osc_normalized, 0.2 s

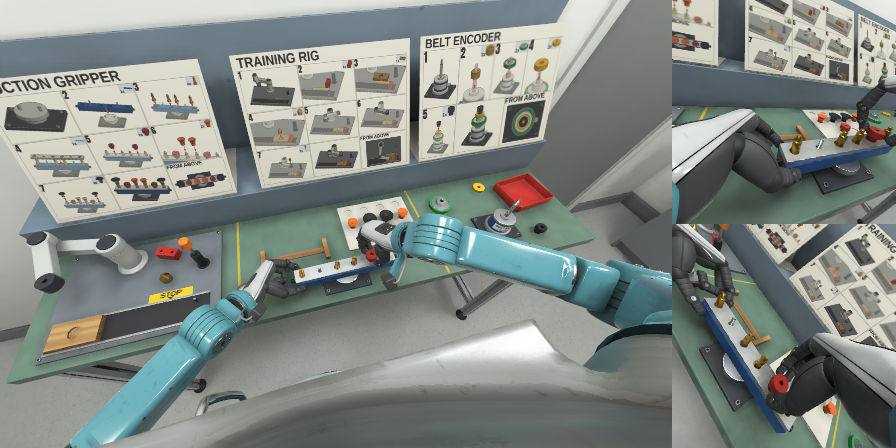R 367 -171 84, 1 0 -100, 95 33 1, 29, tips 15 24 125, 21 68 125, 4 68 125. L 367 4 45, 0 -79 -62, -100 -1 0, 17, tips 15 -26 124, 14 -69 125, 6 -45 63. Base. Head -14 54. Camera 106 -18 615, 56 -14 -81, -25 -97 0

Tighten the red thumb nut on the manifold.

[0.002, 0.007, 0.000, 0.000, 0.000, 0.000, 0.61, 0.000, 0.007, 0.000, 0.000, 0.000, 0.000, 0.000, -0.021, 0.000, 0.000, 0.000, 0.000, 0.000, 0.000, 0.000, 0.97, 0.000, 0.000, 0.000, 0.000, 0.000, 0.000, 0.000, 0.000, 0.000, 0.000, 0.000, 0.000, 0.000, 0.000]
